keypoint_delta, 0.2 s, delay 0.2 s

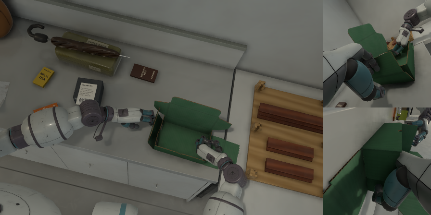R 341 1306 463, 22 51 83, -97 0 26, 0, tips 24 45 132, 28 64 134, 8 56 78. L 34 1238 499, 49 87 8, -85 50 -17, 49, tips 21 -24 153, 30 -93 154, 6 -93 154. Base. Camera 1342, 8 90 42, 100 -9 0

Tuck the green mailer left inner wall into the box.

R500503499500498502500498502t504519489i504484489m500500500 L538517494503500496511493484t500501500i500499500m500500500 B500500500
